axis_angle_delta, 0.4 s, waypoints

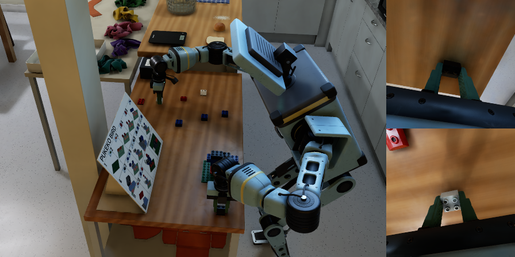R 598 -429 32, 0 -2 -100, 21 98 -2, 30. L 415 302 21, 0 0 -100, -98 21 0, 30. Base. Camera 656 1233 1164, -11 -77 -62, -99 13 1

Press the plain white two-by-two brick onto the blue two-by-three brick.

right position: -2.3 7.3 4.3; rotation: -0.14 0.96 0.26 0.2; gripper: 0.0
left position: -0.1 0.0 1.2; rotation: 0.00 0.00 1.00 5.0; gripper: 0.0
base: 0.0 0.0 0.0
